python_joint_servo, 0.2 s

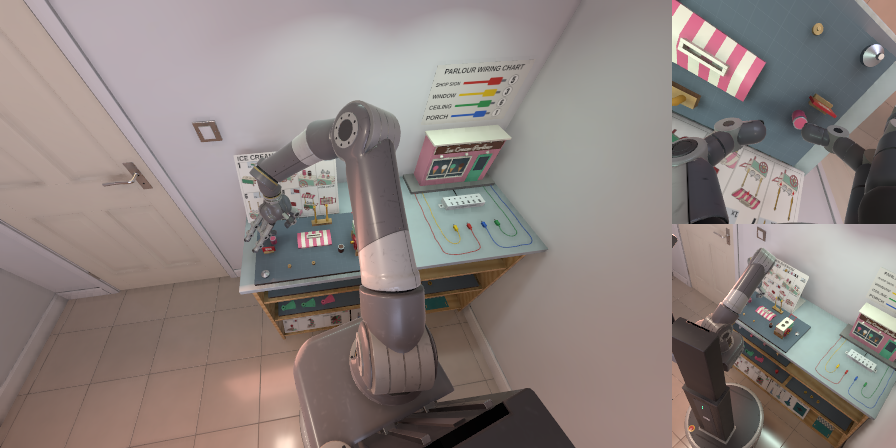R joints 17 51 39 96 -54 55 -84, 630 119 111, 0 3 -100, -31 95 3, 37, tips 0 -32 158, 30 122 159, 0 29 160, -30 124 157. Torso joints 869. Base. Head -21 52. Camera 10 129 882, 58 -23 -78, -36 -93 0
arm.servo_j([0.299, 0.884, 0.682, 1.675, -0.936, 0.965, -1.465])
arm.gripper.move(0.037)
arm.move_thumb(0.000, -0.032, 0.158)
arm.move_index(0.030, 0.122, 0.159)
arm.move_middle(0.000, 0.029, 0.160)
arm.move_ring(-0.030, 0.124, 0.157)
torso.move(0.869)
base.move(0.000, 0.000, 0.000)
head.move(-0.372, 0.902)

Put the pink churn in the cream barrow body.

arm.servo_j([0.195, 0.960, 0.634, 1.570, -0.923, 0.971, -1.313])
arm.move_thumb(0.000, -0.031, 0.158)
arm.move_index(0.030, 0.126, 0.155)
head.move(-0.371, 0.902)
